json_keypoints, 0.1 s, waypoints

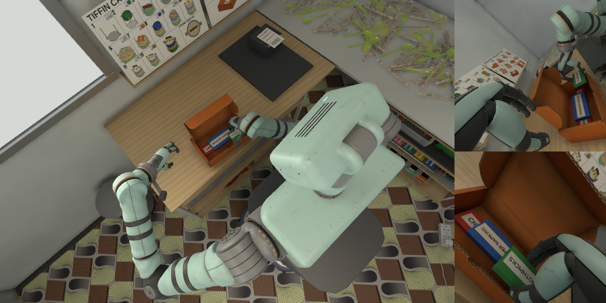R 410 -45 866, -5 -1 -100, 99 -9 -5, 40, tips 13 12 104, 18 65 105, 4 65 105. L 437 220 1010, 15 -31 -94, -40 85 -35, 36, tips 12 -15 104, 18 -63 105, 3 -64 105. Base. Camera 68 208 1764, 32 -17 -93, -66 -74 -9
{"right": {"points": [416.6, -44.8, 986.2, 380.5, -42.8, 867.9, 440.2, -48.1, 864.8], "thumb": [13.0, 12.5, 104.0], "index": [17.7, 65.0, 105.1], "middle": [3.7, 65.0, 105.2]}, "left": {"points": [419.2, 257.2, 1122.7, 425.9, 243.5, 1000.5, 448.3, 196.0, 1019.8], "thumb": [12.4, -15.0, 104.3], "index": [18.2, -63.3, 105.0], "middle": [3.0, -63.7, 105.2]}, "base": [0.0, 0.0, 0.000]}

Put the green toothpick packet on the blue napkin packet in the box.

{"right": {"points": [427.9, -20.8, 986.8, 399.1, -18.3, 868.2, 444.3, -22.4, 865.8], "thumb": [13.9, 23.4, 102.2], "index": [17.5, 58.4, 104.2], "middle": [3.7, 60.4, 104.2]}, "left": {"points": [418.4, 256.0, 1123.2, 425.4, 242.5, 1001.0, 447.5, 195.2, 1020.1], "thumb": [12.5, -15.1, 104.3], "index": [18.2, -63.4, 104.9], "middle": [3.0, -63.0, 105.1]}, "base": [0.0, 0.1, 0.000]}
